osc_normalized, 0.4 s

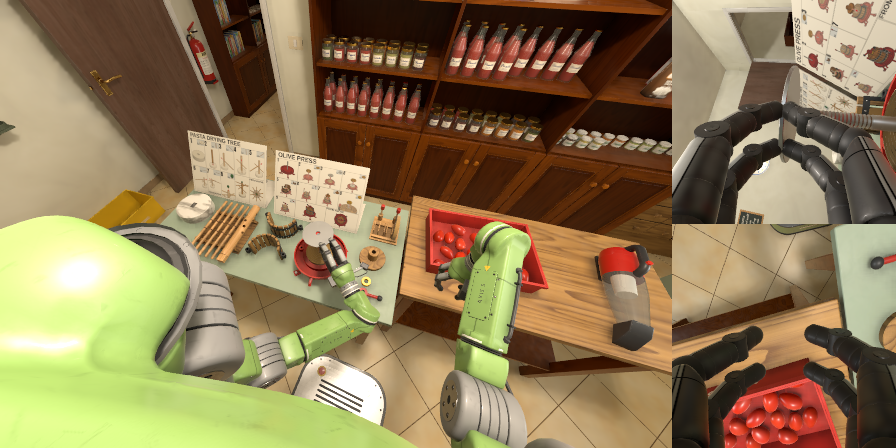R 459 -199 209, 1 0 -100, 17 99 0, 34, tips 18 -25 147, 18 25 147, -18 25 147, -18 -25 147. L 452 206 212, 63 75 19, 12 15 -98, 0, tips 18 5 145, 18 -8 146, -18 -8 146, -18 5 145. Base. Head 22 54. Camera 101 28 861, 55 23 -80, 38 -93 0

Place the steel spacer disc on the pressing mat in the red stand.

[0.000, 0.000, 0.000, 0.000, 0.000, 0.000, 0.46, 0.000, 0.000, 0.000, 0.000, 0.000, 0.000, 0.000, 0.000, 0.000, 0.000, 0.000, 0.000, 0.001, -0.004, -0.115, -0.006, 0.009, 0.001, 1.00, 0.000, 0.000, 0.000, 0.000, 0.000, 0.000, 0.000, 0.000, 0.000, 0.000, 0.000, 0.000, 0.000, 0.000, 0.000, 0.000, 0.000]
